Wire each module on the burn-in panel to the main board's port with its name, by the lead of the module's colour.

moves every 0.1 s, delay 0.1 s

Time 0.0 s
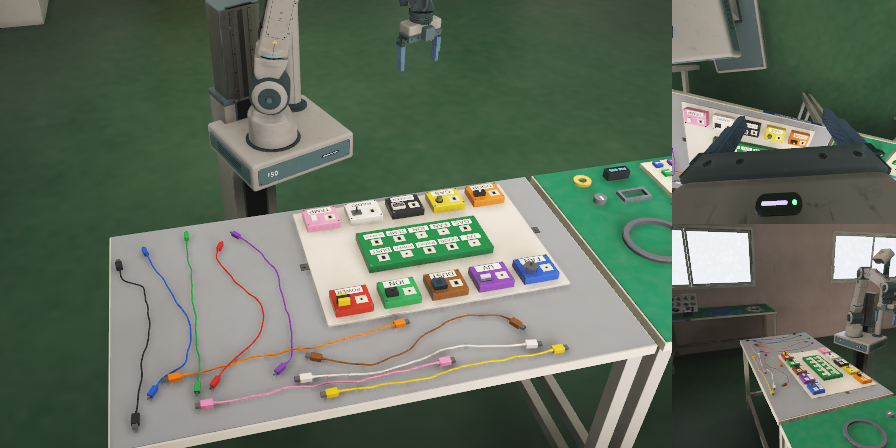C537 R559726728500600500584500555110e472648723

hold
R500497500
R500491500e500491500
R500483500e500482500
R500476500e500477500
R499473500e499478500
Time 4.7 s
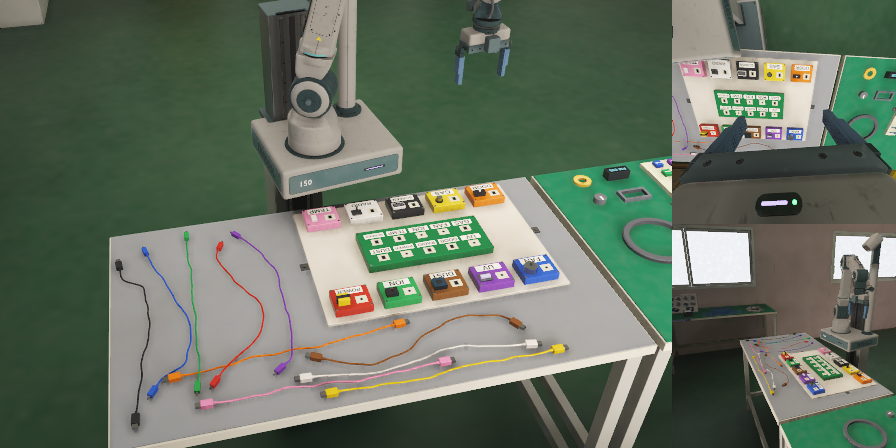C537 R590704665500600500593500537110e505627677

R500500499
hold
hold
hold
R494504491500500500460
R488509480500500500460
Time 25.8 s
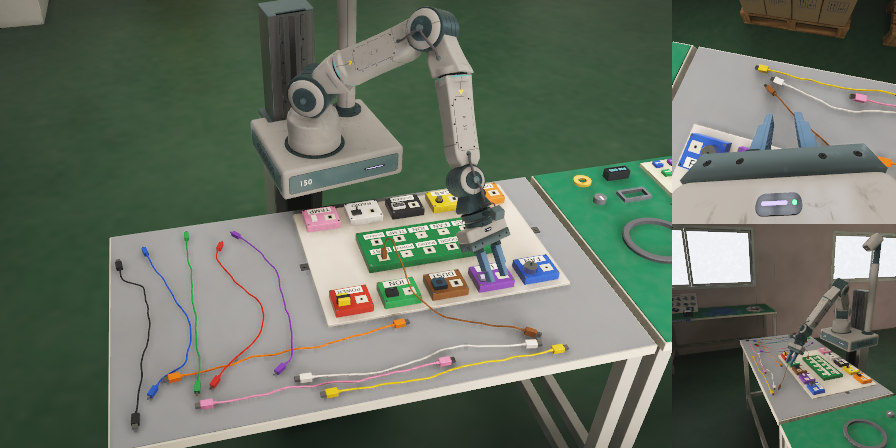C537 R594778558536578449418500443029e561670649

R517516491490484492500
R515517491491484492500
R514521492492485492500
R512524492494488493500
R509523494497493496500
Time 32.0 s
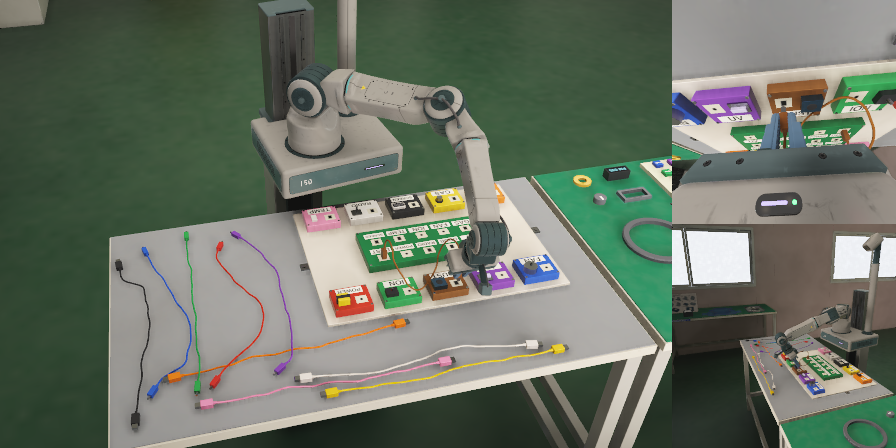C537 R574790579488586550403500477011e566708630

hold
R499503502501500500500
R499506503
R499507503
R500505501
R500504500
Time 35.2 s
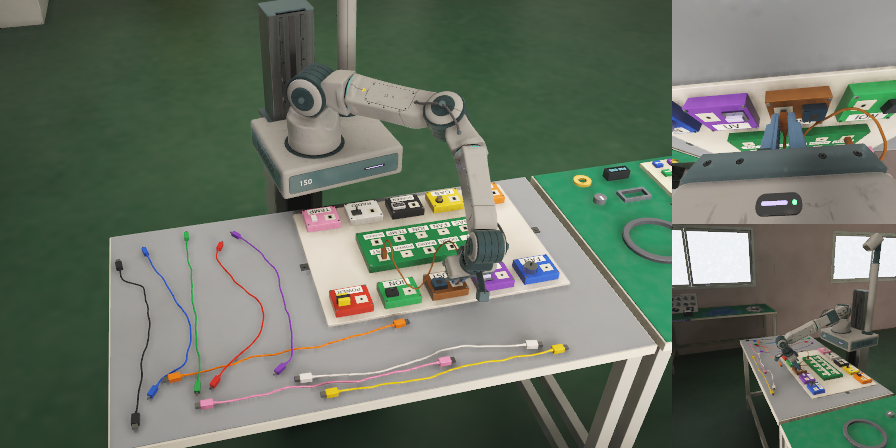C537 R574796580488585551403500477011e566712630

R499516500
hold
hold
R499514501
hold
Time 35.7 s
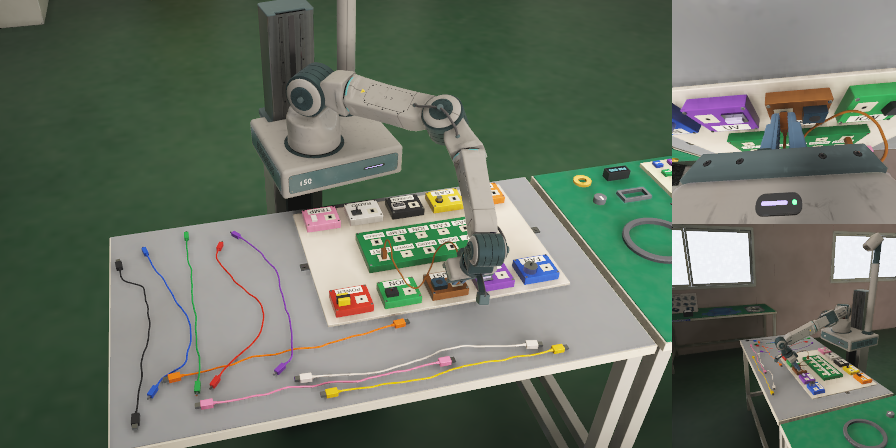C537 R574796580488584552403500477011e566713629

R499517501
R499519501
hold
R499518501
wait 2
R499508501
R499500501
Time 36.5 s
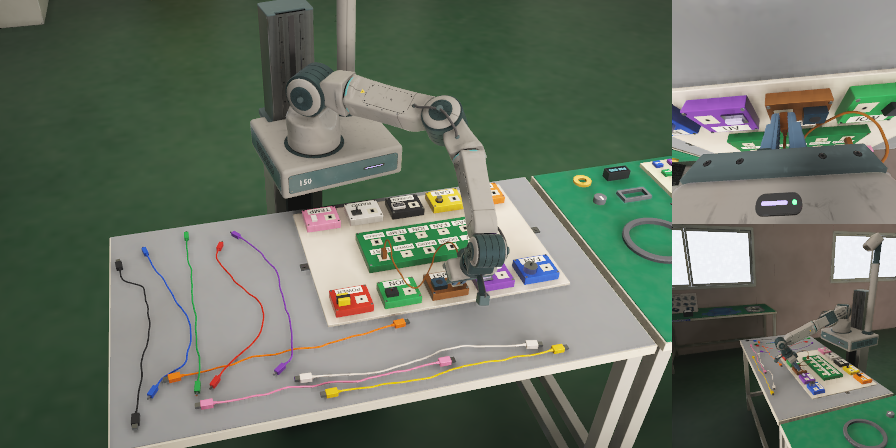C537 R574797580488584552403500477011e566713628

R499498501
hold
hold
R499499500500500500500
hold
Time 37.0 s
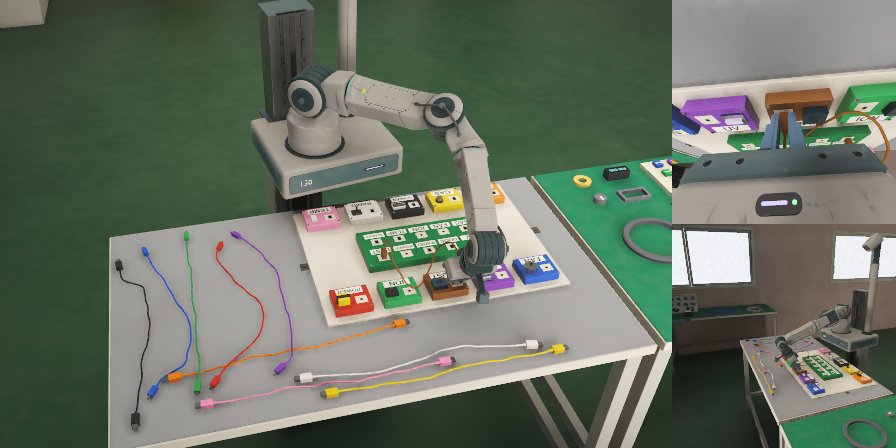C537 R574797580488585551403500477011e566712629

hold
hold
R500500500500500500500
hold
hold
hold
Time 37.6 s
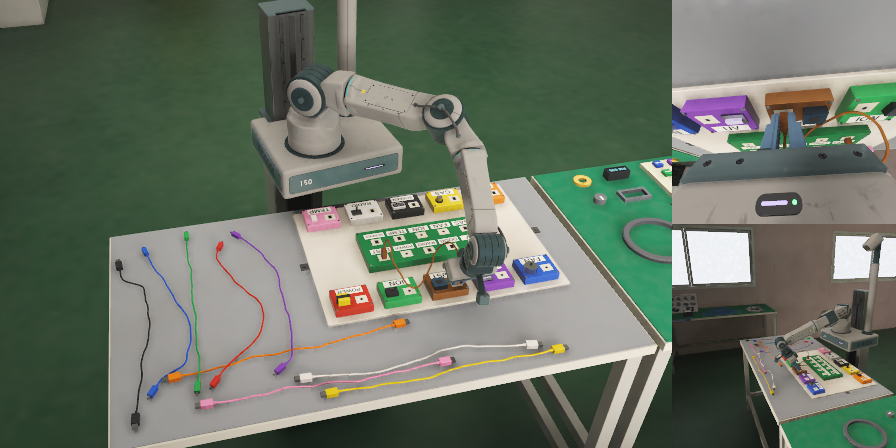C537 R574797580488584552403500477011e566713629

R500500500499500500514
hold
hold
hold
R499497499
R500488494499500500500
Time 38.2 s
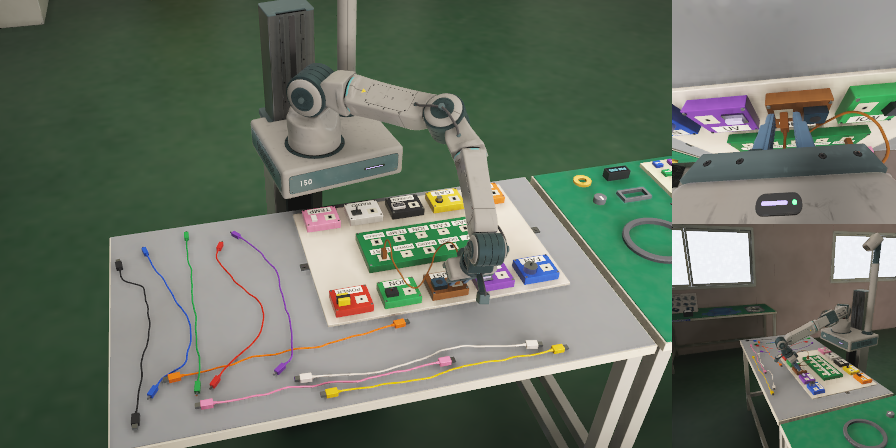C537 R574797580488585551403500477025e566712629

R499477487
R495466477498501500500
R488461471496503499500
R480463470491506498500
R474470473486508497500
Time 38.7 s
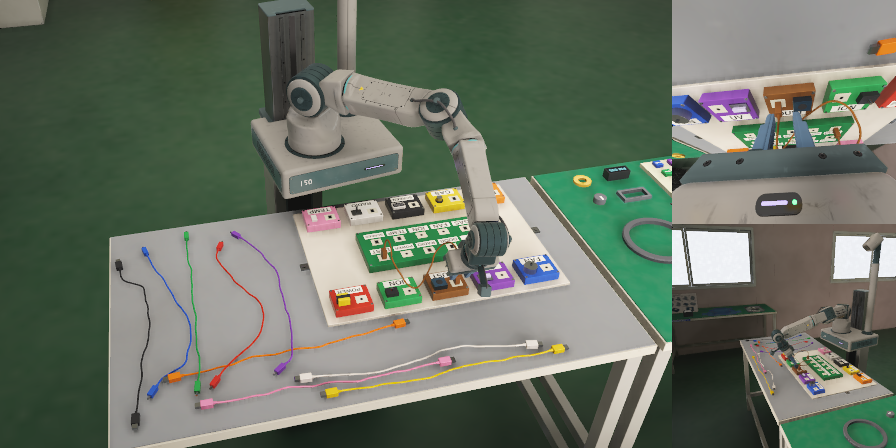C537 R571782570490587548402500479025e562703625

R469477475484510497500
R465482477483510498500
R461487478483510499500e502482512
R460490480483510500500e503487512
R459494482483510500500e503489511
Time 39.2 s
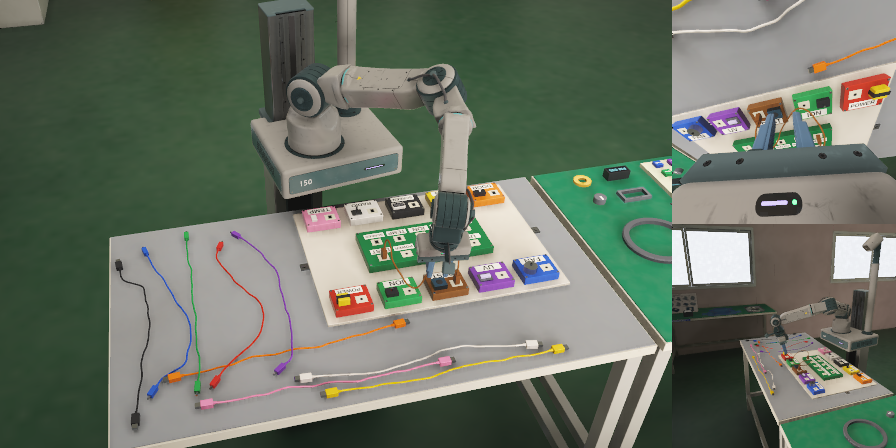C537 R553772557500598521400500497025e562692630

R457496483483510501500
R456498485483510502500
R456499485483510502500
R456499485483510503500
R456499485483510503500e502502503
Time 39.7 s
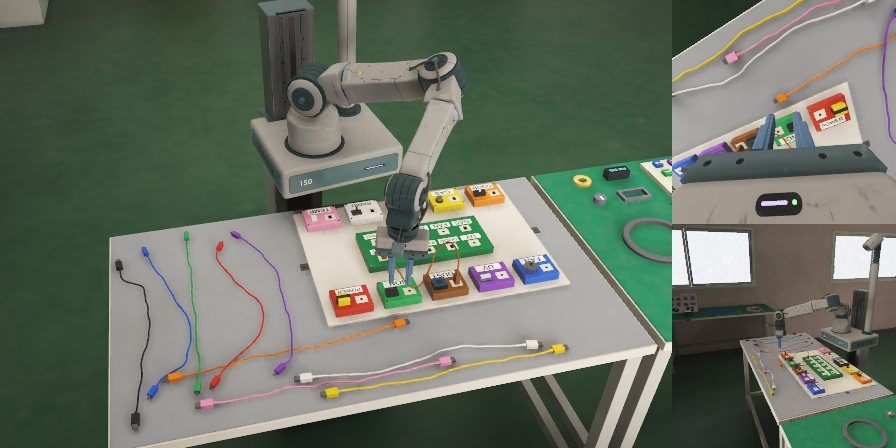C537 R534770550499600494401500513025e562688633

R457500486483510504500e503506502
R457501486484511505500e503507500
R457501485484511505500e502510496
R457504484484510505500
R457507484484510506500
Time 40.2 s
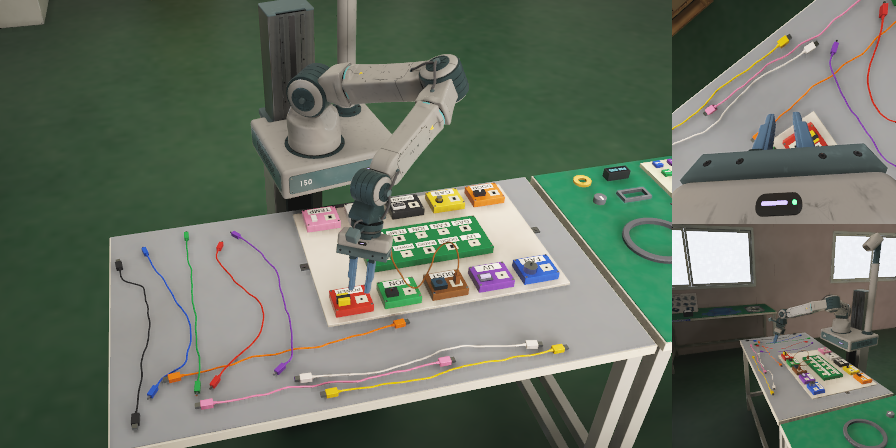C537 R511770542489593466405500531025e563690633

R458509485484510507500
R460512485484510508500e503530491
R462516484485510508500e504540490
R464522484485510509500
R468527485485510509500
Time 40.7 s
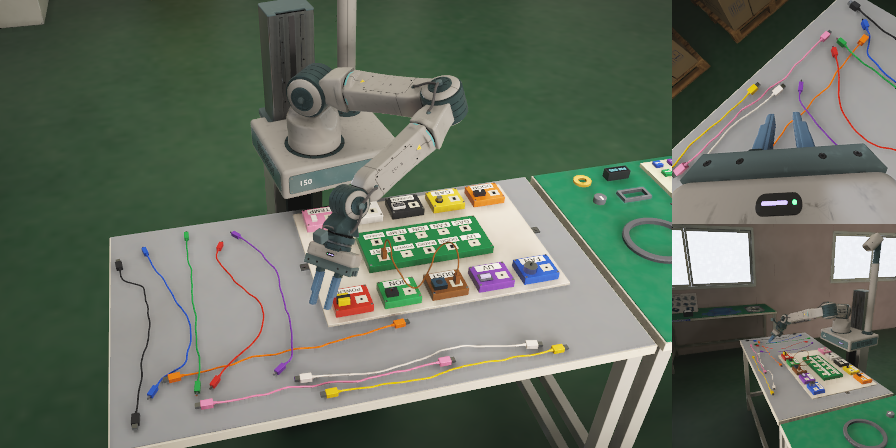C537 R488777533468577444413500549025e564708627

R474532487487509508500
R481533488490507506500
R488529490494504504500
R493520493
R498510497e498513499
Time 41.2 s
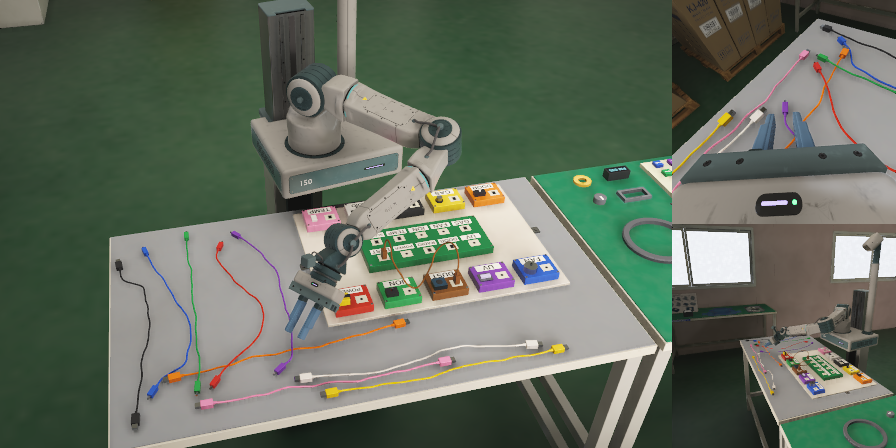C537 R477791527454562437419500559025e563727625

Re500507501
hold
hold
R496504494
R492507488500501500500
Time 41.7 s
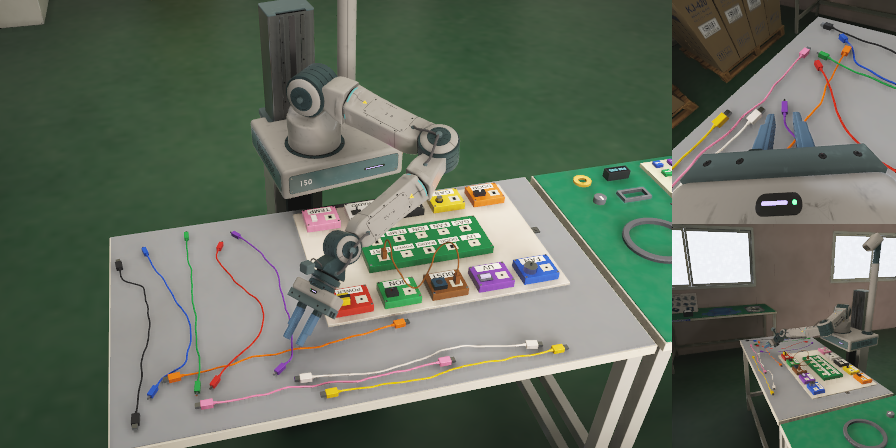C537 R477793526453562436419500559025e562731624

R488511483
R488514481501502500500
R488519483
R491520486500501500500
R494517493
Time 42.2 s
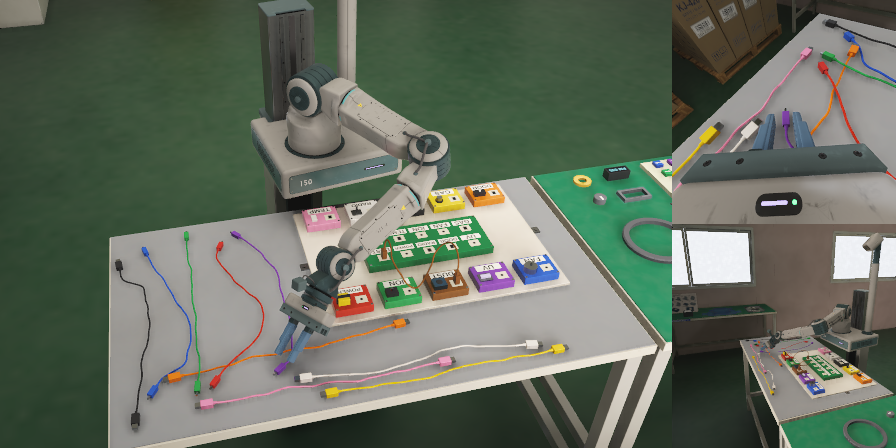C537 R471801518452562438421499561025e554733614

R498510497
R500505500
hold
hold
R500500500
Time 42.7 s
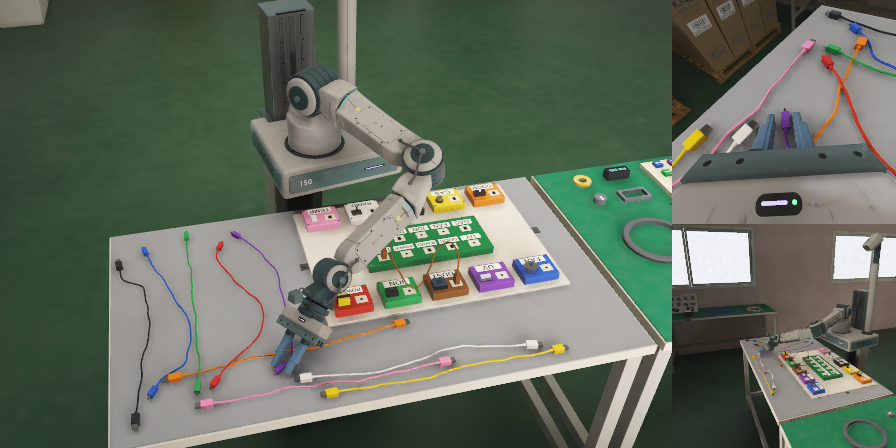C537 R470805517452562438421500561025e553735614

R500500500500500500475
hold
hold
hold
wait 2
R500489500
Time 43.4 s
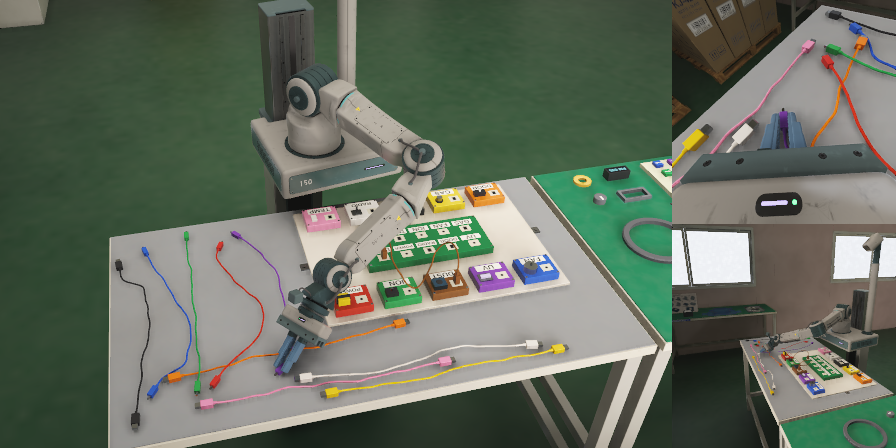C537 R470805517452562438421500561011e553735614

R501475501e504478500
R504460504503502498500
R508451506506503495500e497427495
R513447510509505492500e497427502
R518450516510506491500e502445511
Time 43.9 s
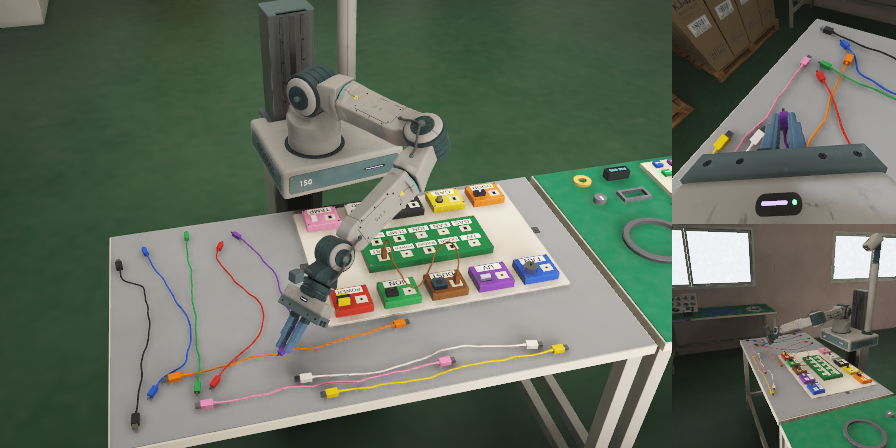C537 R473785519454569445423500564011e553709613

R526456523511507490500e510461520
R532463529512507490500e515476524
R538472533512507490500
R542480536511507489500
R545489538511507488500
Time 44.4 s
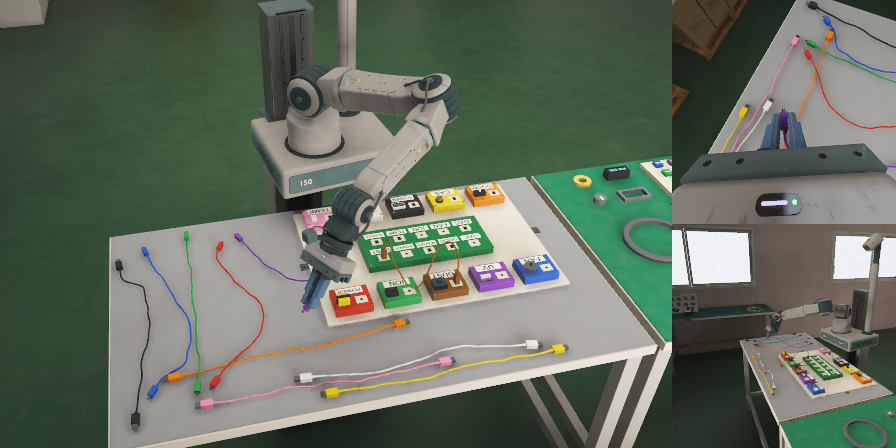C537 R490767534462585465431500573011e559694625

R547495539511507488500
R548499539511506488500
R548501540510506487500
R548501541510507487500
R549502540510507487500e507487525
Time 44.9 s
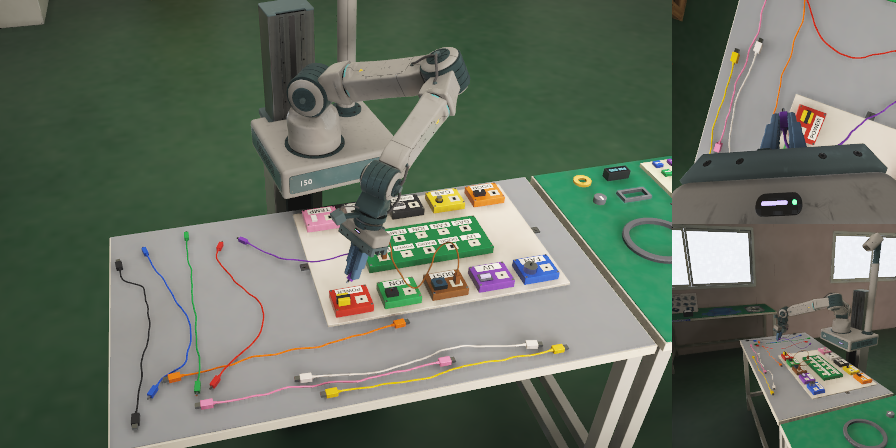C537 R514766554479596484441500580011e564685639

R549502540510507487500e506487525
R549502540509507486500e503485524
R548501540509507486500e501483524
R548501540508506486500e500483524
R548501540508506486500e499483524
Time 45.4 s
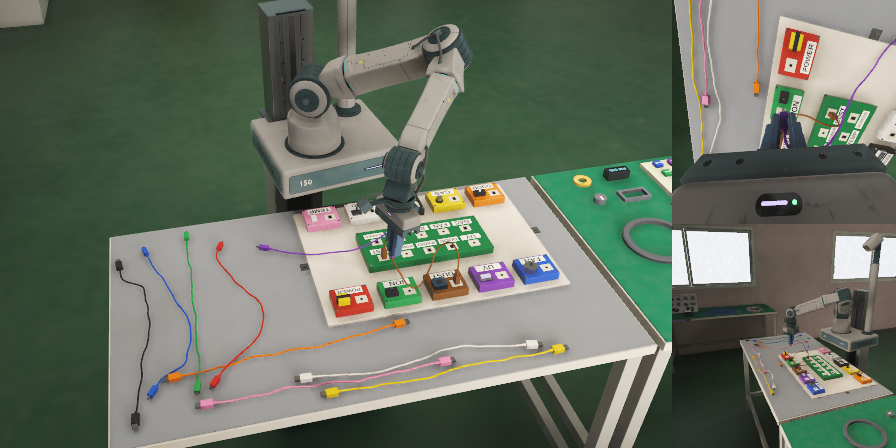C537 R539766575501600501451500587011e566677652

R548501540508507485500e498483523
R547500540507507485500e497484523
R547500540507506485500e497485523
R546502539507506486500
R546505539506507486500
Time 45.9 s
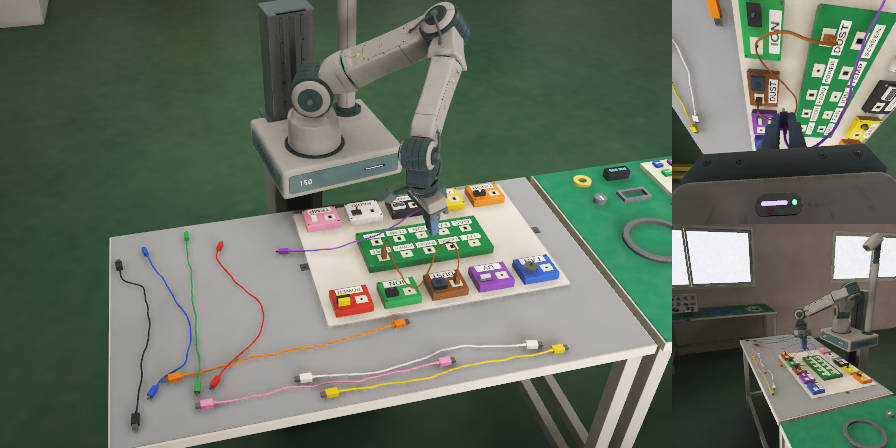C537 R563767595527596511461500592011e565669664

R546508538506507486500e498492519
R544513538505506485500e501497516
R541521535505506485500e504505510
R536529531504506486500e508512505
R528536523503505488500e513522497
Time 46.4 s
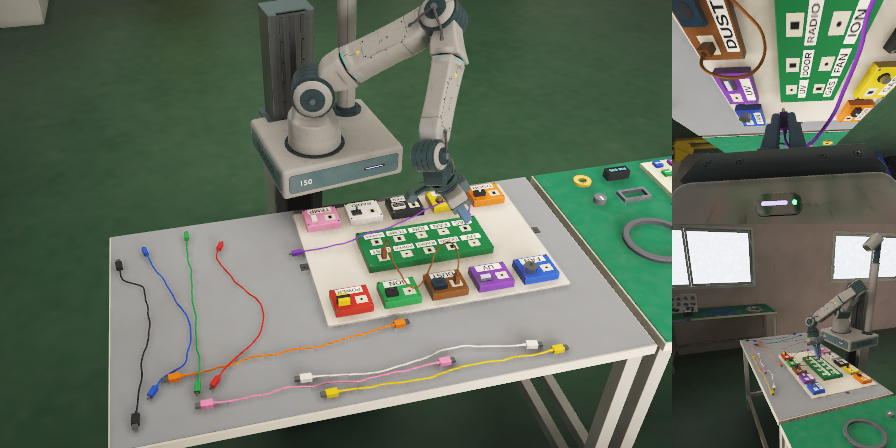C537 R585776614551585515472500596011e566669671

R519539515502504490500e515527492
R509534508502503494500e513526491
R503524503
R501512501
hold
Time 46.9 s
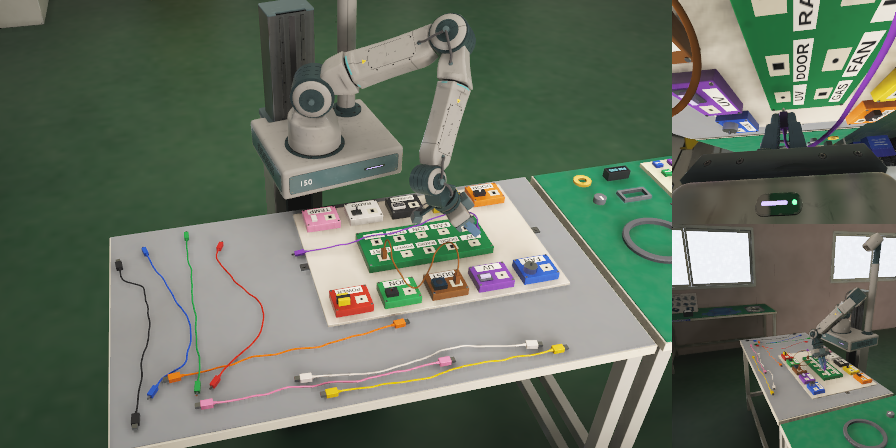C537 R590791618560579515477500597011e571680668

hold
hold
hold
hold
hold
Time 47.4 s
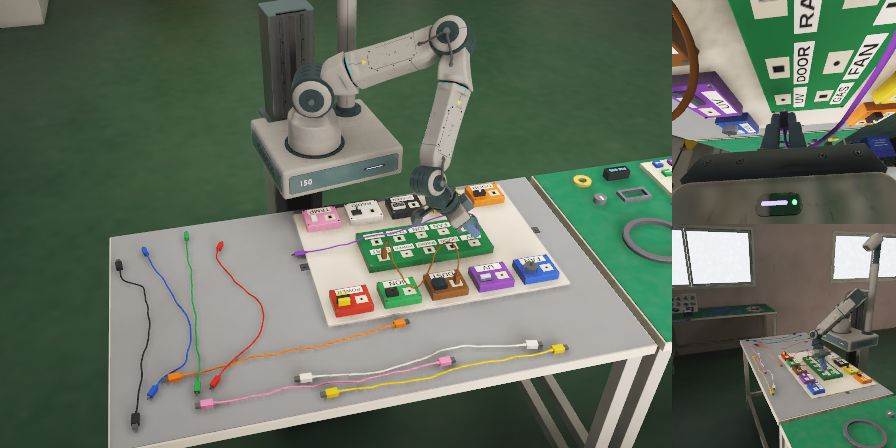C537 R591791618560579515477500597011e571680668

hold
hold
hold
hold
hold
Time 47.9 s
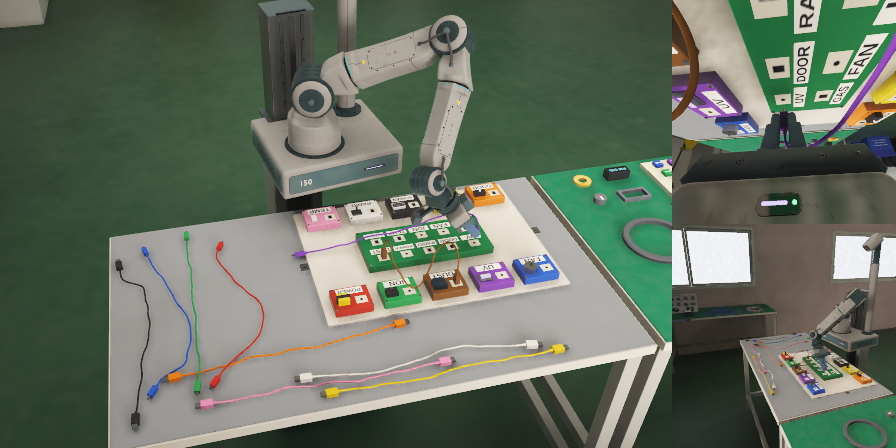C537 R591791618560579515476500597011e571680668

hold
R499501500
R498505500
R498508500
R499508500
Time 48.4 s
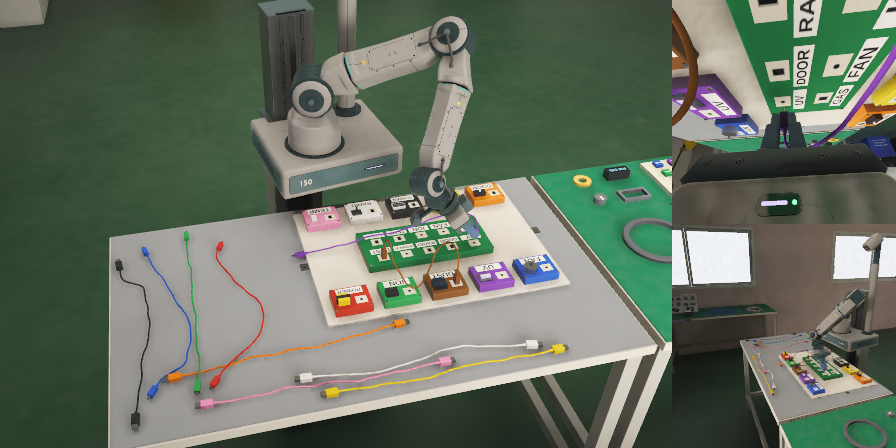C537 R590792618560579515476500597011e572681667

R499507499
R499506499
R500505500
R500503500
hold
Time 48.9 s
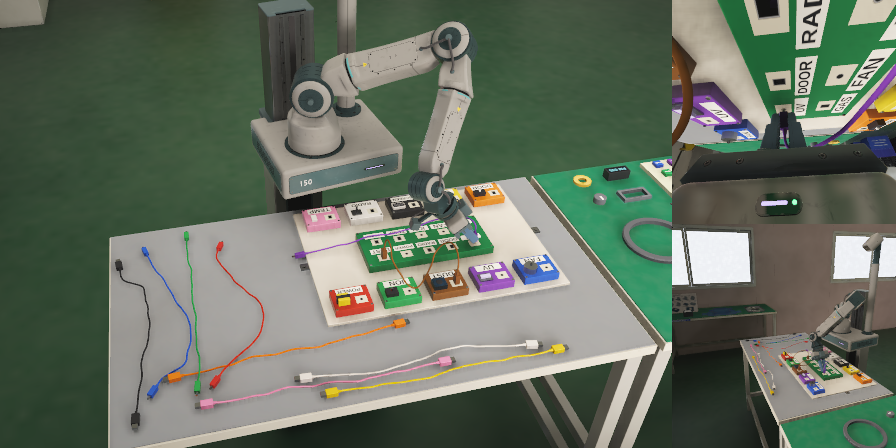C537 R590795618560579515477500597011e573683666

R500502500
hold
hold
hold
hold
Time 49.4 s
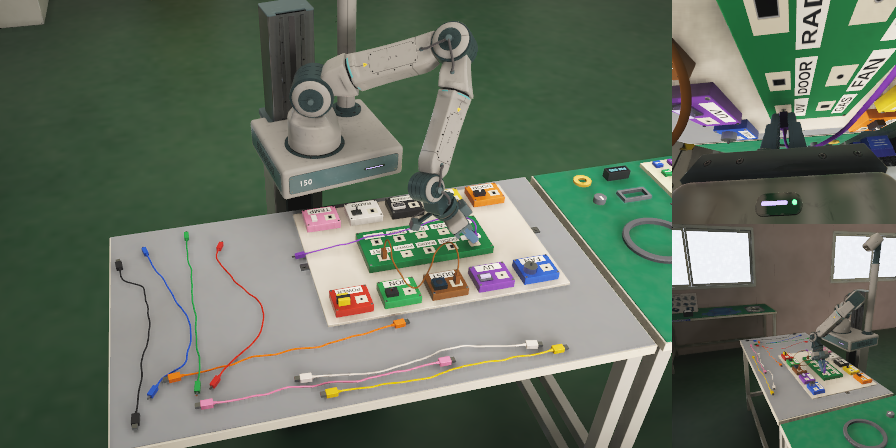C537 R590795618560579515476500597011e573683666

hold
R500505500
R500509500
R499511500e505511501
R499512500
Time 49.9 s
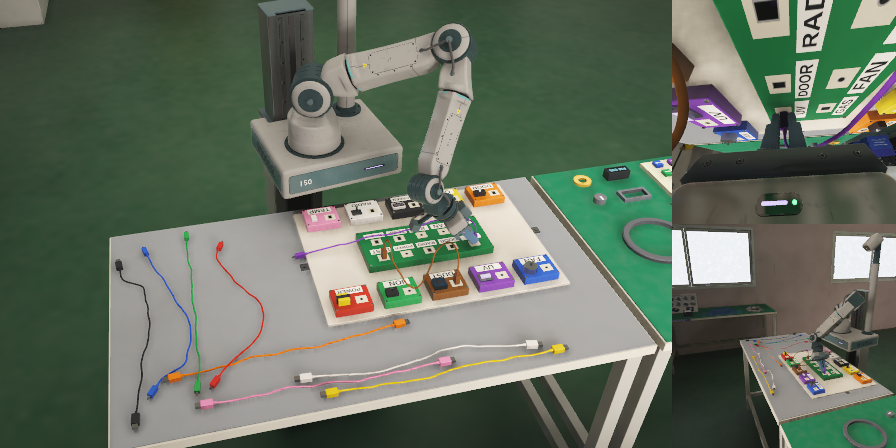C537 R590796618561578515476500597011e573685665

hold
hold
R499504500499500503500
R499499500
R499498500
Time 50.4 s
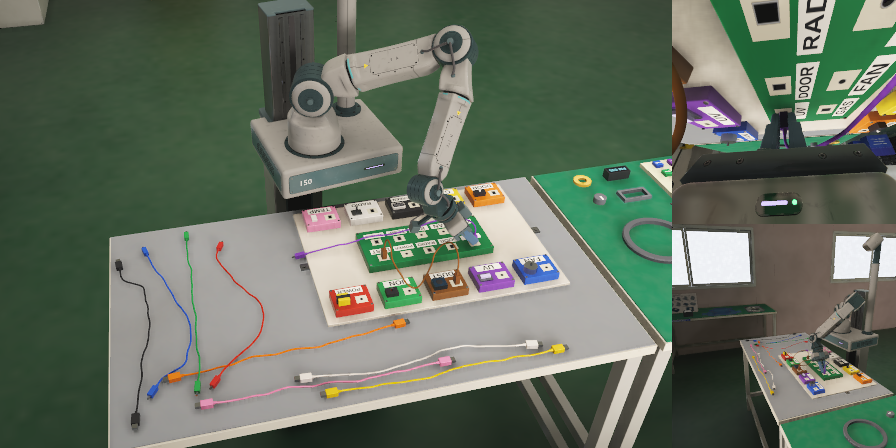C537 R590796618560579515476500597011e573685666

hold
R499498500
hold
R500500500
hold
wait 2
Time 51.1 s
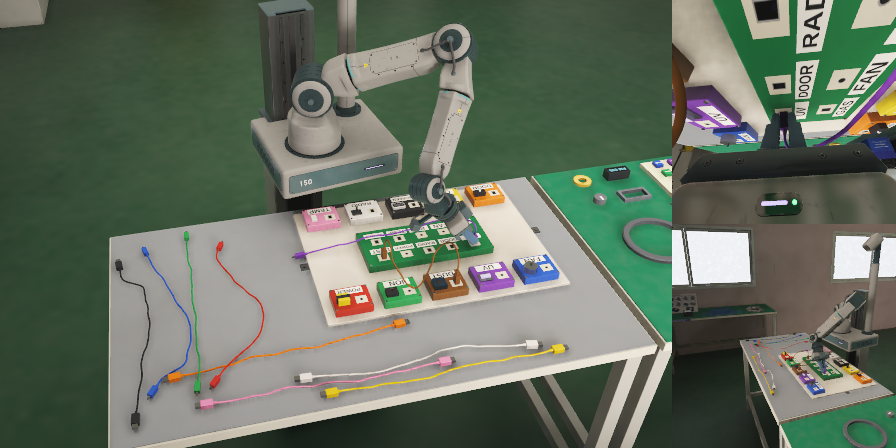C537 R590796618559579514476500597011e573684667

R499500500500500500514
hold
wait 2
R500499500
R494492499
R486483497
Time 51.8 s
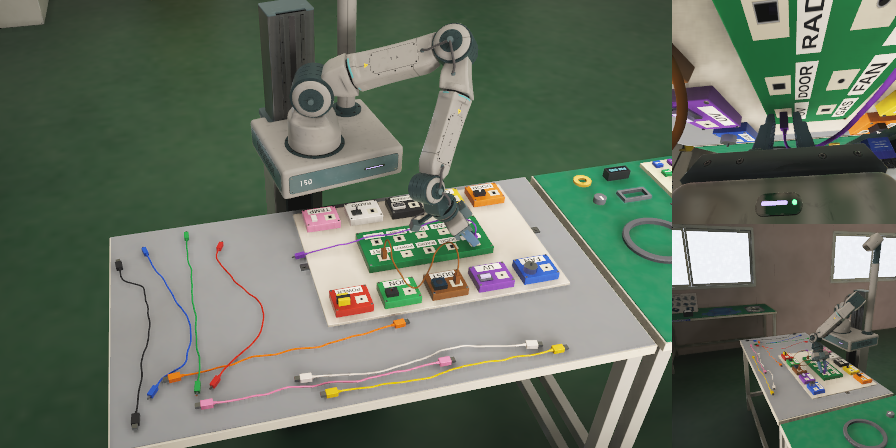C537 R590796618559579514476500597025e573683666

R474472495500500501500e489478498
R464466494499500503500e486473500
R459467495498500509500e486471509
R460473496497500515500e487474518
R462478497496500518500e490479525
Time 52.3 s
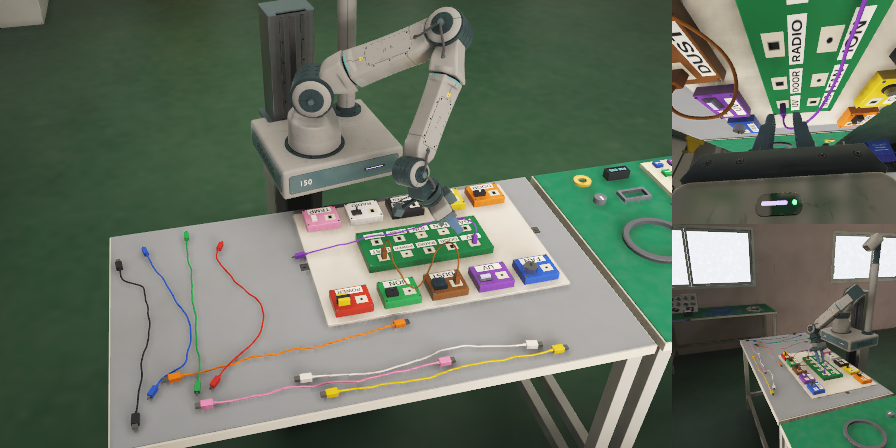C537 R574781616552584512477500597025e566670669

R461482498495500520500e493485527
R459484498495500520500e496491527
R458487499495500520500e498497525
R458490499495500520500e502503524
R458492500495500520500e505508523
